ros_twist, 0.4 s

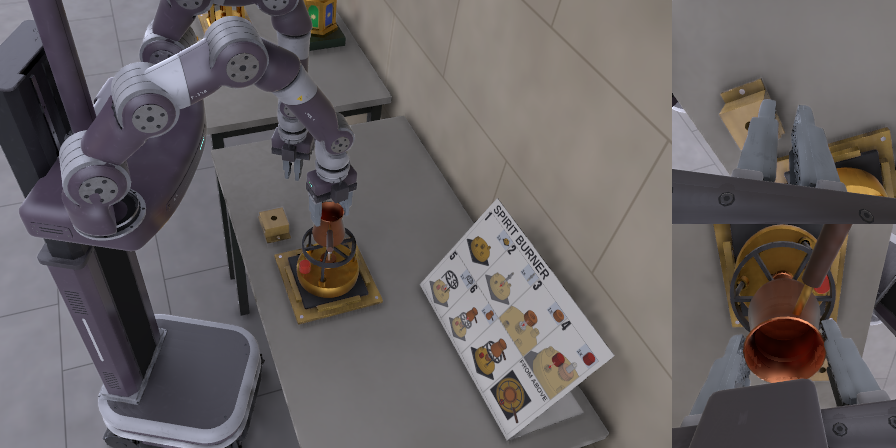R 441 23 238, 0 1 -100, -80 -60 -1, 60. L 317 234 139, 0 0 -100, 100 -6 0, 16. Base. Camera 546 -894 1222, -7 67 -74, 99 15 5

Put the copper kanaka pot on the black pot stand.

right_twist: {linear: {x: 0.004, y: -0.002, z: -0.020}, angular: {x: 0.00, y: 0.00, z: 0.00}}
right_gripper: {position: 0.055}
left_twist: {linear: {x: 0.000, y: -0.001, z: 0.000}, angular: {x: 0.00, y: 0.00, z: 0.00}}
left_gripper: {position: 0.016}
cmd_vel: {linear: {x: 0.000, y: 0.000}, angular: {z: 0.000}}
